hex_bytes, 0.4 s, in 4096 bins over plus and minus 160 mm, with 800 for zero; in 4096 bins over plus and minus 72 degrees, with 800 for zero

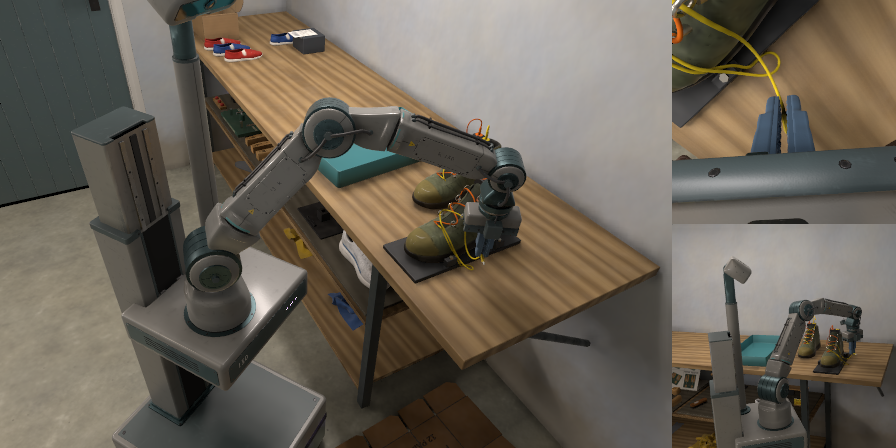R 357 736 839, 4 100 7, 99 -3 -13, 5. Base. Camera 820, 2 62 78, 100 -4 0

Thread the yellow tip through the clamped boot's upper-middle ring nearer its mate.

86F77F59378F89CB8EFFB8018007FF
